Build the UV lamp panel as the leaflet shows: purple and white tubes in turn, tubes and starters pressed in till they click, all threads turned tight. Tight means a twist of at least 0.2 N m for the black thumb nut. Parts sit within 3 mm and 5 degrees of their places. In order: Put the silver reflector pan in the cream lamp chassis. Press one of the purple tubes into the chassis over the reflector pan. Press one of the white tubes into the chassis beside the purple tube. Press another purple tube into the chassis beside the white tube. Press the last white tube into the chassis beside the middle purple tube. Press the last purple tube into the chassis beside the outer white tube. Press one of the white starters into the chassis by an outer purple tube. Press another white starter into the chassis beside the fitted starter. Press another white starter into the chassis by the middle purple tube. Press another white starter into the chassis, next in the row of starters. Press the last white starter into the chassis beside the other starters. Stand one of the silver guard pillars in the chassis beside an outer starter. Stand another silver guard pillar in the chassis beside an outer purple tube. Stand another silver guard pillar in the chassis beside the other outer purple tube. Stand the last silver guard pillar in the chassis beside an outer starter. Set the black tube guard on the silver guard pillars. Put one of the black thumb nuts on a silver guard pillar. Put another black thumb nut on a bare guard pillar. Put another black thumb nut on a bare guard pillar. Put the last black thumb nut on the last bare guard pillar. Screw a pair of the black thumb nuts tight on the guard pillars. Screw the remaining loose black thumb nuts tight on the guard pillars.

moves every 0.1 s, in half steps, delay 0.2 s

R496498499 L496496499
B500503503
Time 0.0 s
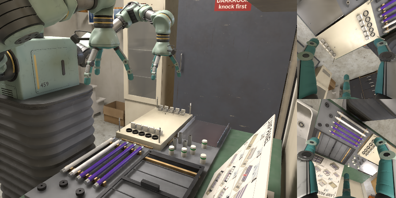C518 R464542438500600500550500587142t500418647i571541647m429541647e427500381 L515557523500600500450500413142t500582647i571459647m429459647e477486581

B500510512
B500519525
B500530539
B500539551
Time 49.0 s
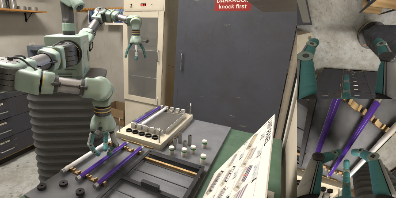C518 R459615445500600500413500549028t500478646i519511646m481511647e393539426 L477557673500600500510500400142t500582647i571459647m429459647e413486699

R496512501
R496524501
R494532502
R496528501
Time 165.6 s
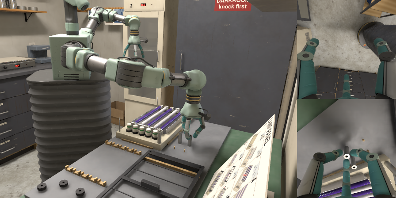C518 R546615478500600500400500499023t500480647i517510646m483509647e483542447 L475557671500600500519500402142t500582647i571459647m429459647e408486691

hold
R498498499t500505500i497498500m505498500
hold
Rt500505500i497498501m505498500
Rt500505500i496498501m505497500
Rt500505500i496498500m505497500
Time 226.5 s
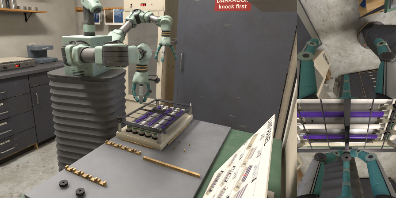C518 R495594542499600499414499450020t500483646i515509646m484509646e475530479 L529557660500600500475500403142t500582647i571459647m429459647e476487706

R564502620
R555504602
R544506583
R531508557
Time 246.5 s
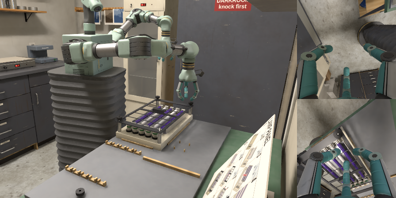C518 R547590535502600500492500400036t500474647i523513647m478513647e485524492 L529557660500600500475500403079t500554647i538478647m461478647e476486707

R406498375500524503500 Lt500488500i489506500m511506500
R406498375500524503500 Lt500488500i495503500m505503500
R406498375500526503500 Lt500487500i495503500m505503500
R408498374500526500500 Lt500487500
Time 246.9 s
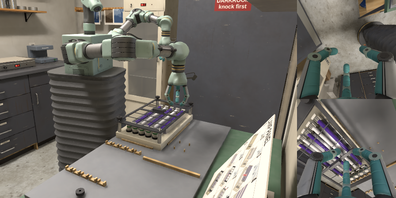C518 R530590512502600501477501403036t500474647i523513647m477513647e468523472 L529557660500600500475500403052t500541647i526485647m474485647e476486707

R408498374500526500500 Lt500496499i493504498m507504498
R408498374500524500500 Lt500487495i481511491m519511491
R407498377500524503500 Lt500497500i500501500m500501500
R407498377500524503500 Lt500498501i504498502m496498502
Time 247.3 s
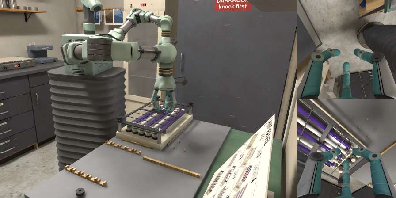C518 R514590490502600501462501408036t500474647i523513647m477513647e447524457 L529557660500600500475500403036t500529647i521488646m479488646e476486707

R407496377498526501500
R409498376500526500500
R409498376500526500500
R409498376500524500500 Li501499500m499499500
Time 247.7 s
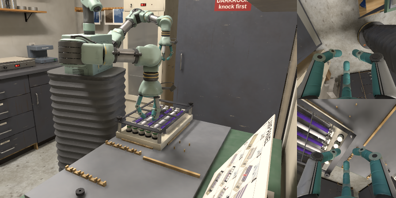C518 R498590468501600500448501414036t500474647i523513647m477513647e426526450 L529557660500600500475500403034t500526647i521488647m479488647e476486707

R407498377498524501500
R407498377498524501500
R409498378498526501500
R410496377498526501500
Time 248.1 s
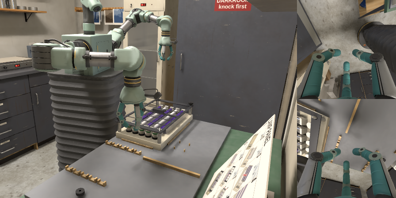C518 R482590445501600501436501423036t500474647i523513647m477513647e409530447 L529557660500600500475500403036t500526647i522487647m478487647e476486707

R409496378498524501500
R409498378498524501500
R411502381498524501500
R418510389498522501500
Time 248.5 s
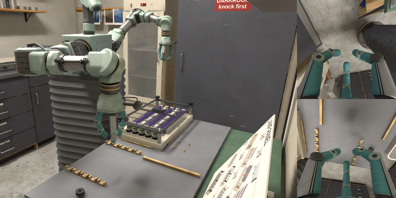C518 R466590423501600500425501434036t500474647i523513647m477513647e398533447 L529557660500600500475500403036t500526647i522487647m478487647e477486707

R431528409498516501500
R447552432
R466578458498504501500
R481594477
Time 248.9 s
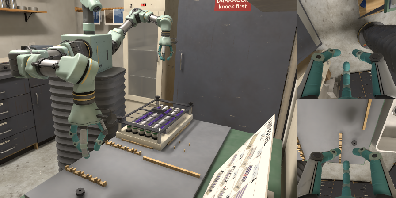C518 R452593404501600501417501444036t500474647i523513647m477513647e396535447 L529557660500600500475500403036t500526647i522487647m478487647e477486707

R492594491
R496584498
R497562503
R498542504
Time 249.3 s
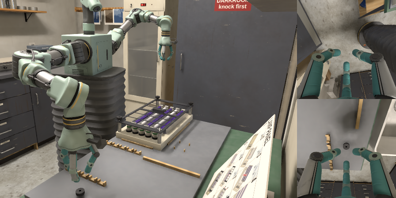C518 R449610399500600500417500445036t500474647i523513647m477513647e399537447 L529557660500600500475500403036t500526647i522487647m478487647e477486707

R498520504
hold
hold
hold
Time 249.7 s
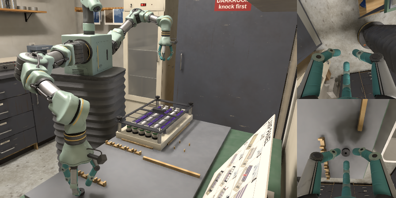C518 R449618399500600500417500445036t500474647i523513647m477513647e400538447 L529557660500600500475500403036t500526647i522487647m478487647e477486707

hold
hold
L497498505
hold
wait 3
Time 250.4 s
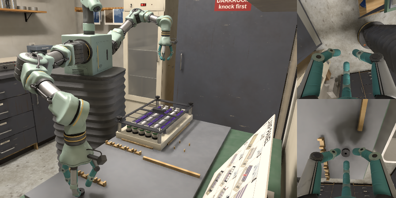C518 R449618399500600500417500445036t500474647i523513647m477513647e400538447 L528557660500600500475500403036t500526647i522487647m478487647e476486707

R498508504
R498520507
R496526508
R497522505
R498512504
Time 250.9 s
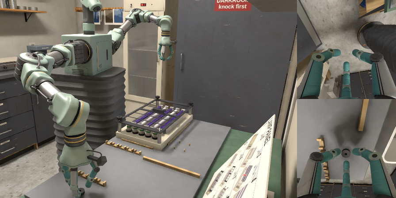C518 R449620400500600500417500445036t500474647i523513647m477513647e401539447 L528557660500600500475500403036t500526647i522487647m478487647e476486707

hold
hold
hold
Rt500505500i496497500m504498500
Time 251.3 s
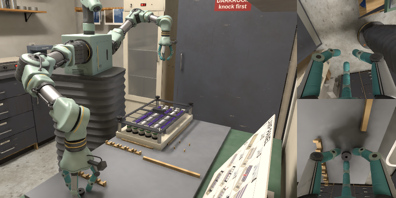C518 R448623400500600500417500445036t500474647i523513647m478513647e401540447 L528557660500600500475500403036t500526647i522487647m478487647e476486707

hold
Rt500505500m504498500
Rt500505500i495498500m505498500
Rt500505500i496498500m504498500
Rt500505500i496498500m505497500
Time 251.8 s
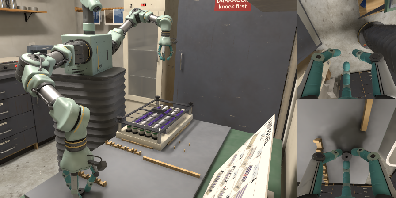C518 R448623400500600500417500445027t500480647i519511647m481511647e401540447 L528557660500600500475500403036t500526647i522487647m478487647e476486707

Rt500501500i499499500m501499500
Rt500505497i493496496m508495496
Rt500510495i487492493m514492493
Rt500513493i483490490m518490490
